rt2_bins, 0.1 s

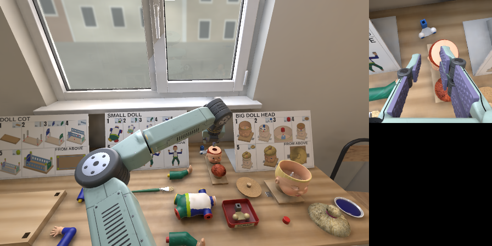R 826 118 172, 52 15 -84, 28 -96 0, 30. Base. Head 20 28. Camera 241 31 575, 83 30 -47, 34 -94 0

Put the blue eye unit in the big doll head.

0 128 128 128 128 128 128 191 131 136 126 128 128
